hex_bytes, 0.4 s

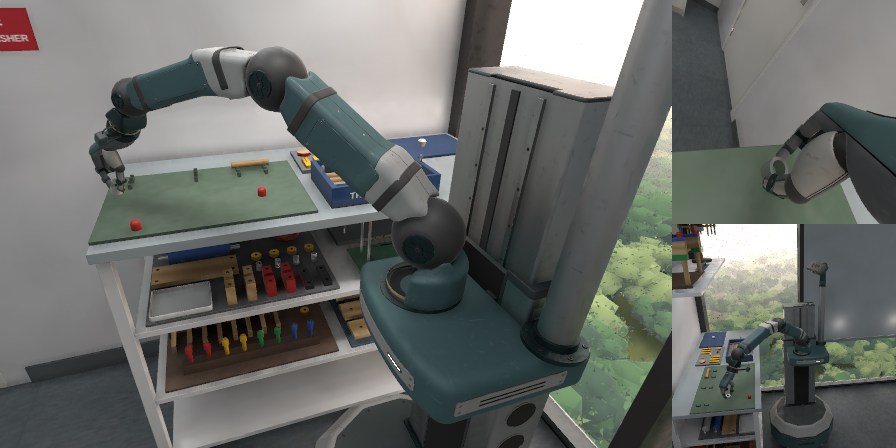R -515 386 876, 0 100 0, -89 0 46, 11, tips 15 28 124, 15 63 125, 7 44 64. Base. Camera 460, 0 49 87, 100 -1 0

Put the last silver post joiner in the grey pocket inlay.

3A76547E081E7FF98BFFF800800800800800800800800800800800800
